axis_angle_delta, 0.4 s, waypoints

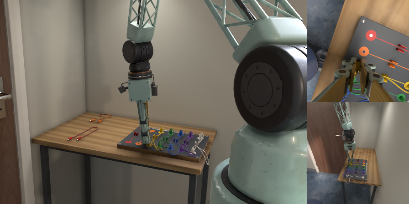R 470 -489 852, -10 -5 -99, 26 -96 2, 9. Base. Camera 85 531 1284, 32 -91 -25, -94 -34 3

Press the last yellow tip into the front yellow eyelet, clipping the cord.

position: -0.1 0.0 -1.3; rotation: 0.04 -1.00 -0.04 0.6; gripper: 0.0
base: 0.0 0.0 0.0
